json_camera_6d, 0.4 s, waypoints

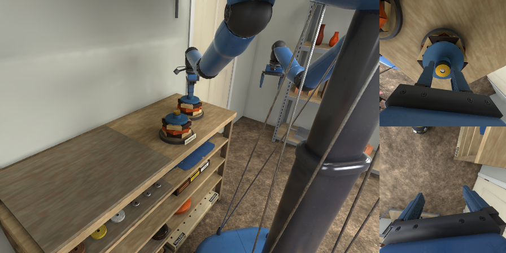R 481 -240 1329, -5 87 50, -96 -18 21, 94. L 3 -197 1308, -5 87 49, -12 -50 86, 42. Base. Camera 613, 5 -87 -49
{"right": {"position": [0.481, -0.240, 1.329], "rotation": [-0.273, 0.466, -0.842, -0.960, -0.180, 0.213], "gripper": 0.094}, "left": {"position": [0.003, -0.197, 1.308], "rotation": [-0.991, 0.021, -0.130, -0.123, -0.495, 0.860], "gripper": 0.042}, "base": [0.000, 0.000, 0.000]}

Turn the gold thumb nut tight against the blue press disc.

{"right": {"position": [0.480, -0.240, 1.329], "rotation": [-0.261, 0.467, -0.845, -0.964, -0.172, 0.203], "gripper": 0.094}, "left": {"position": [0.004, -0.198, 1.307], "rotation": [-0.469, 0.422, -0.776, -0.882, -0.272, 0.385], "gripper": 0.042}, "base": [0.000, 0.000, -0.001]}
